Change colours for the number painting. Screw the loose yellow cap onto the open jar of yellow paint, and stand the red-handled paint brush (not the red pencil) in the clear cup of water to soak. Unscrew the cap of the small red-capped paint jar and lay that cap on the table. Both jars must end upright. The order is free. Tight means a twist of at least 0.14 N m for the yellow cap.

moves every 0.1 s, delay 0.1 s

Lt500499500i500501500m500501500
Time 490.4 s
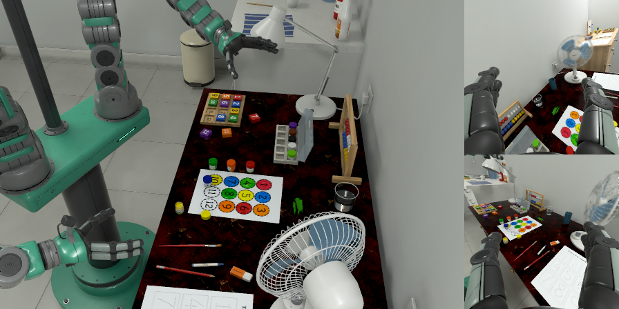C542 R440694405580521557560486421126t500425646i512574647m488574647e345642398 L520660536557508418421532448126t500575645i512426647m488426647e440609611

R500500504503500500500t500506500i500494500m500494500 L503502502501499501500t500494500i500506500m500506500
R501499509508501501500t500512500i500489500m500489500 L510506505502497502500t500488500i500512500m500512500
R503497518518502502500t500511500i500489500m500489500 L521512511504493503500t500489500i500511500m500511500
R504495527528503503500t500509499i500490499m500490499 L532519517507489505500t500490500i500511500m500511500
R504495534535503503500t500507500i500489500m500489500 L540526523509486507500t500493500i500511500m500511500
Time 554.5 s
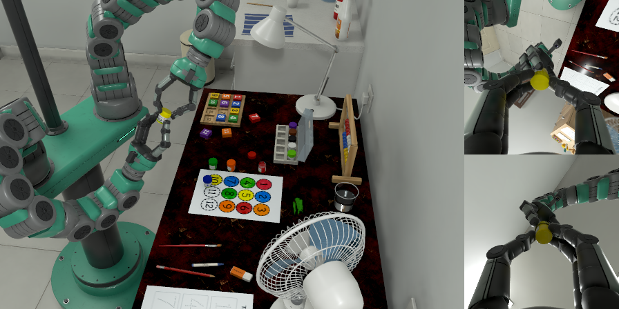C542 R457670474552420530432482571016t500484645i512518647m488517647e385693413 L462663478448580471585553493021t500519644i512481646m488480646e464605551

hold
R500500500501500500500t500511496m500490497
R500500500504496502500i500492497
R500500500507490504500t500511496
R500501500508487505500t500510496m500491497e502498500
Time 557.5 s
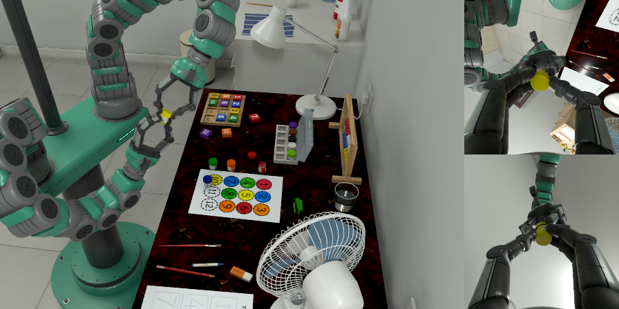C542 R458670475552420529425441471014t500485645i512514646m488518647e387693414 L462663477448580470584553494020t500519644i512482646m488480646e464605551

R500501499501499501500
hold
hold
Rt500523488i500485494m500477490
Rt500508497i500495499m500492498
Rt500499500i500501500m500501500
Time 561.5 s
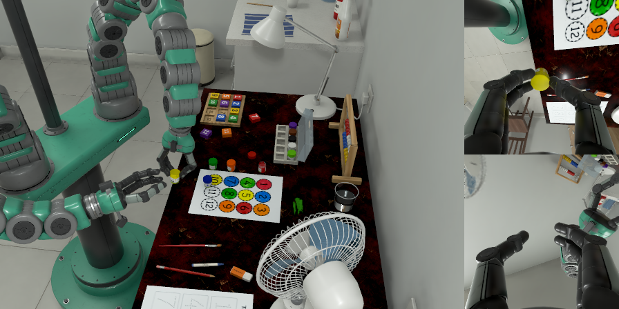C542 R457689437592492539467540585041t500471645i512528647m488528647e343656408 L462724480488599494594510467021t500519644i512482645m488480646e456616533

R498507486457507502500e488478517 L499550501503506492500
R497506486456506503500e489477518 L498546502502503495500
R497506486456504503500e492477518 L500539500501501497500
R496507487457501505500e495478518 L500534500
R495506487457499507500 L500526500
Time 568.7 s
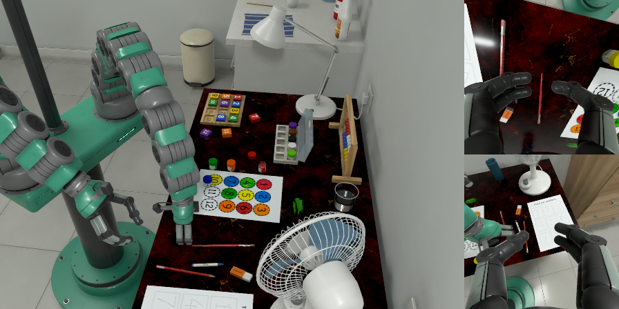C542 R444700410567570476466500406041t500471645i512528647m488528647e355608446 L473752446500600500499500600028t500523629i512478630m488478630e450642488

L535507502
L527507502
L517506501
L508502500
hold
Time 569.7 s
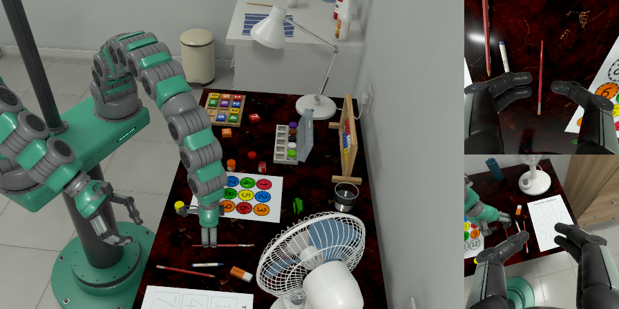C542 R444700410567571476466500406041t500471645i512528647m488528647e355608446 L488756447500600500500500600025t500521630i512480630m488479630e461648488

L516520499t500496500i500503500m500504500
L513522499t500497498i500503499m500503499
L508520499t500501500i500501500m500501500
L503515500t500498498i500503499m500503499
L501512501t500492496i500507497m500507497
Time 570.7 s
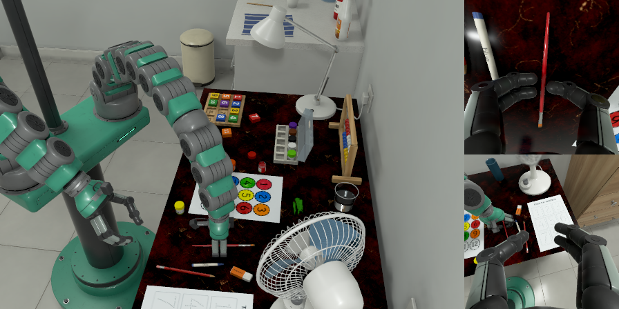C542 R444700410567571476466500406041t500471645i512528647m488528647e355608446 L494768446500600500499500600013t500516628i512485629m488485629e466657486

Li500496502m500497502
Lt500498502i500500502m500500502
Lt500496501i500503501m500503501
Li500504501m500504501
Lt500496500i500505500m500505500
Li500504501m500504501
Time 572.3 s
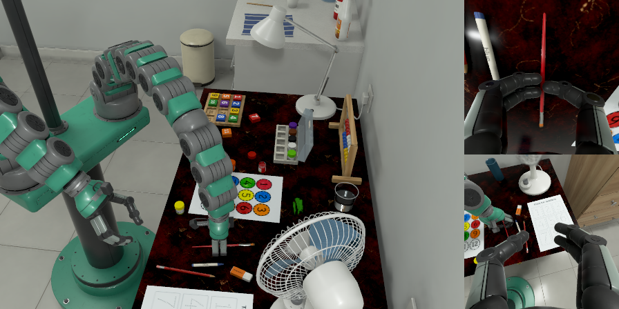C542 R444700410567571476466500406041t500471645i512528647m488528647e355608446 L494767446500600500499500600001t500510628i512492630m488492630e466657486

L500501501
L500499501
L500496501
L499492501
L499485501m500502499
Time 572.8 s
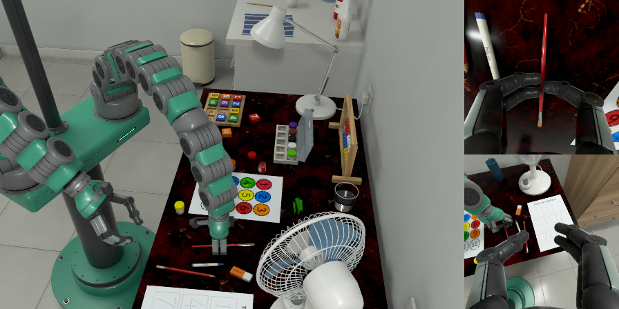C542 R444700410567571476466500406041t500471645i512528647m488528647e355608446 L494766446500600500499500600000t500509629i512493630m488492630e466656487

L500480500
L503474499498497501500
L507472497495493503500
L515476496490485506500
L524483495486477509500
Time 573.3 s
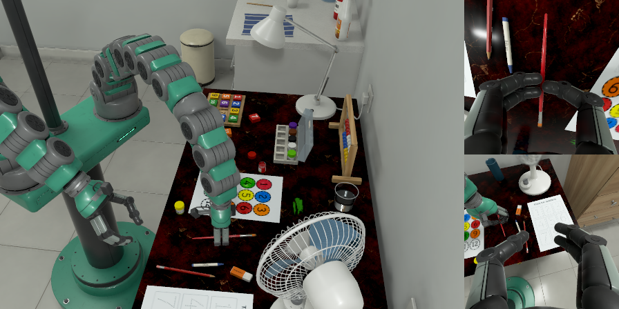C542 R444700410567570476466500406041t500471645i512528647m488528647e355608446 L496753445496600493488507599000t500509629i512493630m488493630e468648492

L533486495483471511500
L539486495481469511500
L545483498481468511500
L549481501481468511500
L552479505482469510500
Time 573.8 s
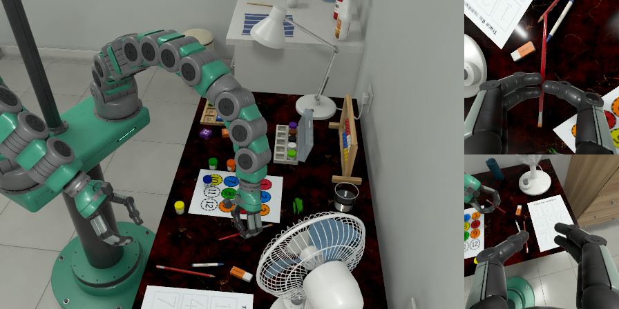C542 R444700410567570476466500406041t500471645i512528647m488528647e355608446 L517745443490590458437527573000t500509629i512493630m488493630e486649511

L552479508484470508500
L553478512485472507500
L552479516486473507500
L552480519486474507500
L550481521487476506500
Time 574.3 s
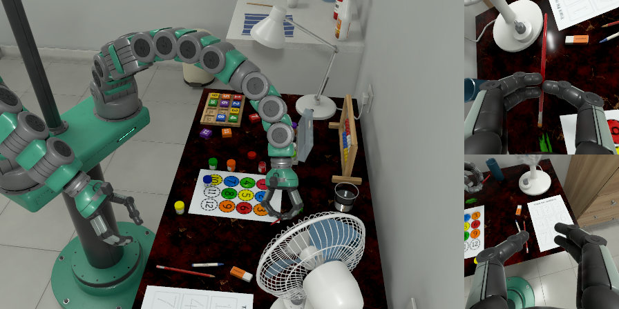C542 R444700410567570476466500406041t500471645i512528647m488528647e355608446 L544734449505576435407528526000t500509629i512493630m488493630e496651528

L548482525488477505500
L546482527488478505500
L545483530488478506500
L545484532489478505500
L544484535490479505500
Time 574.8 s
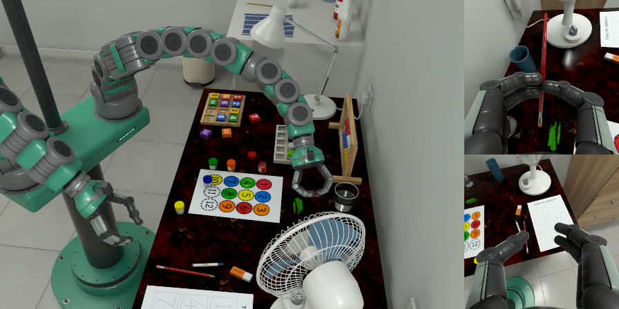C542 R444700410567570476466500406041t500471645i512528647m488528647e355608446 L568725463525563427403518483000t500509629i512493630m488493630e501654542

L543484536490480505500
L542485539489480505500
L539488538490481504500
L535492530491483504500
L533496519493486503500
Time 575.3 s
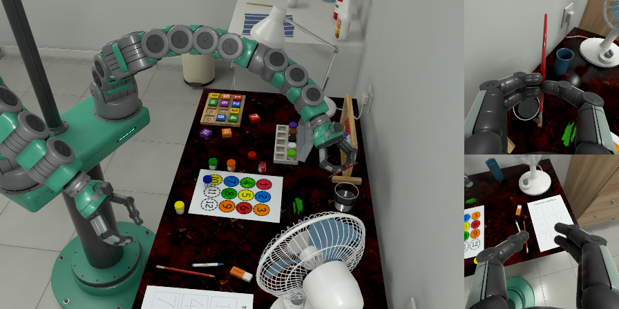C542 R444700410567570476466500406041t500471645i512528647m488528647e355608446 L590718481544554428413504450000t500509629i512493630m488493630e504657552

L529502501496491502500
L524505486498495500500
L516506481
L510505485
L504503491
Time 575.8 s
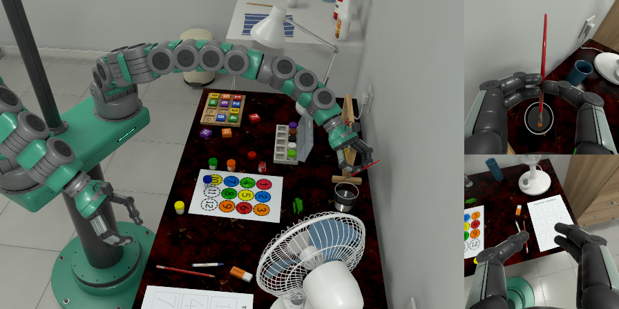C542 R444700410567571476466500406041t500471645i512528647m488528647e355608446 L601719478549552430418500443000t500509629i512493630m488493630e508665544

hold
hold
L500500500
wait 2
L500504501
L499508502
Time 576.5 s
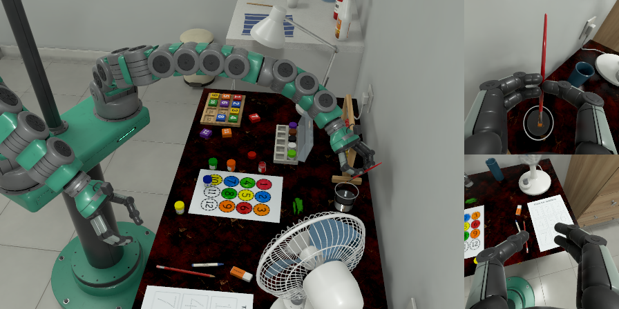C542 R444700410567571476466500406041t500471645i512528647m488528647e355608446 L601720477549551430418500443000t500509629i512493630m488493630e508666543

L499516503
L500524503
L500530502
L500531500
L500528500
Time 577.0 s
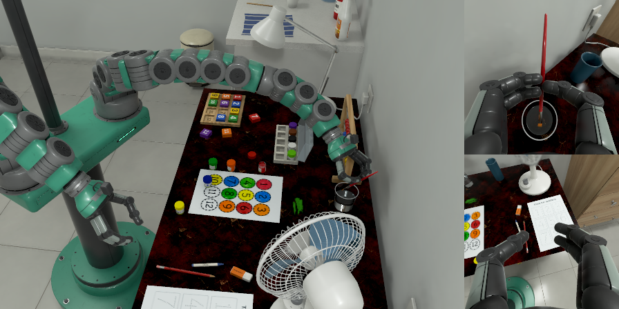C542 R444700410567570476466500406041t500471645i512528647m488528647e355608446 L601732478549551430418500443000t500509629i512493630m488493630e509675541

L500525501
L500519500
L500512500
L500507500
L500505500
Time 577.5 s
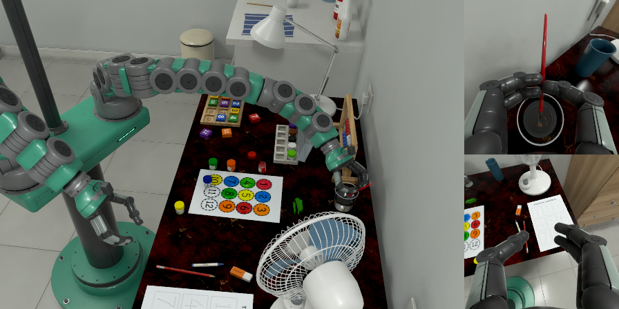C542 R444700410567571476466500406041t500471645i512528647m488528647e355608446 L601741478549551430418500443000t500509629i512493630m488493630e509682540

hold
hold
hold
Lt500499499m500501500
Lt500499500i500501500m500501500
Lt500501500i500499500m500499500
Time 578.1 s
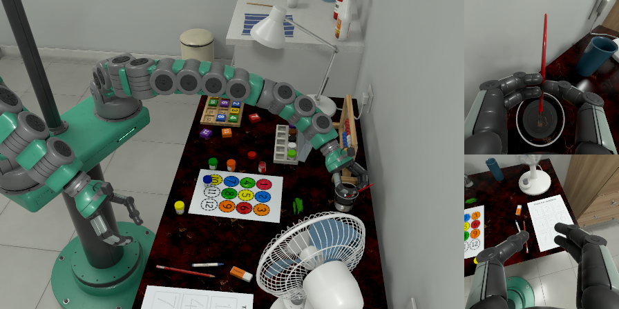C542 R444700410567571476466500406041t500471645i512528647m488528647e355608446 L601742478549551430418500443000t500509629i512493630m488493630e509683540

Lt500502500i500498500m500498500
Lt500503500i500497500m500497500
Lt500507500i500493500m500493500
Lt500511500i500488500m500488500
Lt500511501i500488500m500488500
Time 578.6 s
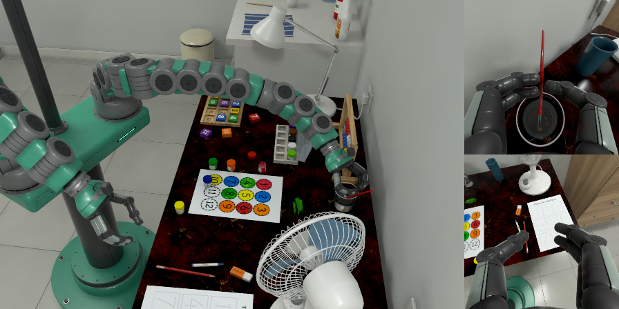C542 R444700410567571476466500406041t500471645i512528647m488528647e355608446 L601742478549551430418500443013t500517629i512486630m488486630e509683540

hold
hold
hold
Lt500501500
Li500499500
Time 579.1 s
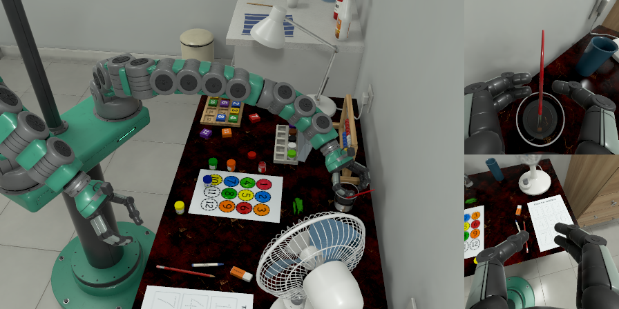C542 R444700410567571476466500406041t500471645i512528647m488528647e355608446 L601742478549551430418500443030t500524630i512477630m488478630e509683540

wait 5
L499499501
L498497503
L495492508
L491487514501500501500
L486481519502500502500e489474519
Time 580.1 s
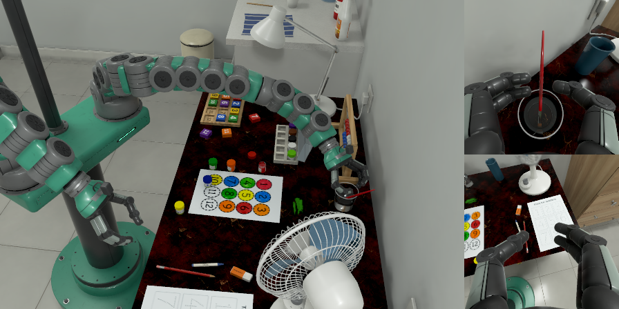C542 R444700410567571476466500406041t500471645i512528647m488528647e355608446 L599739481550552430418500442030t500524630i512477630m488478630e507678543

L482481523503500503500e488470523
L480480526504500503500
L480479528505501504500
L480477529506501505500
L483479527506501504500
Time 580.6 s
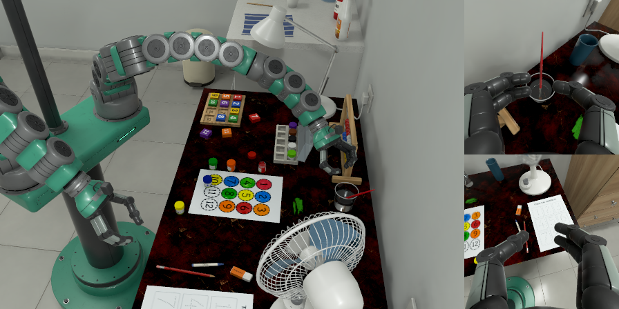C542 R444700410567571476466500406041t500471645i512528647m488528647e355608446 L589728494547559434419500442030t500524630i512477630m488478630e502660559

L486485521504501504500
L492491513503501503500
L496496506
hold
hold
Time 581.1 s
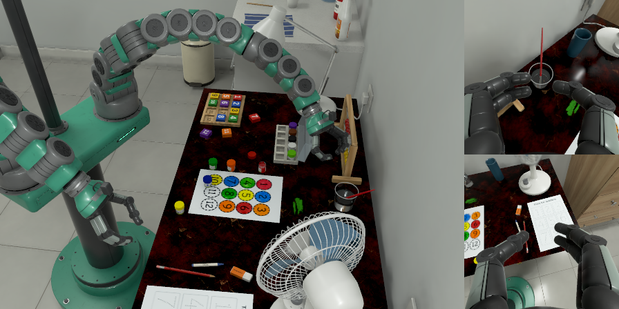C542 R444700410567571476466500406041t500471645i512528647m488528647e355608446 L585724500545563436418500443030t500524630i512477630m488478630e501652566

hold
hold
L500500500
hold
hold
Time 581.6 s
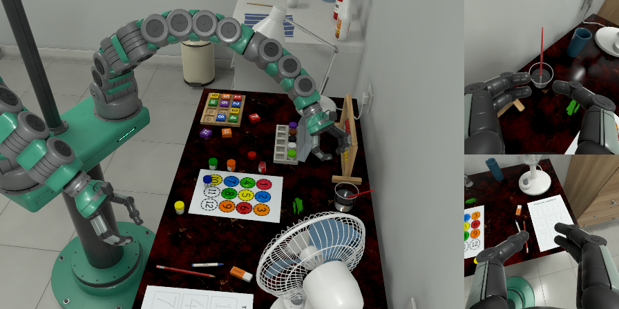C542 R444700410567571476466500406041t500471645i512528647m488528647e355608446 L585724500545563436418500443030t500524630i512477630m488478630e501652566

hold
hold
hold
hold
hold
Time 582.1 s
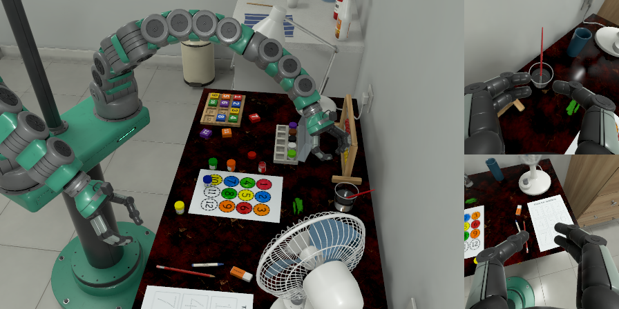C542 R444700410567571476466500406041t500471645i512528647m488528647e355608446 L585724500545563436418500443030t500524630i512477630m488478630e501652566

done
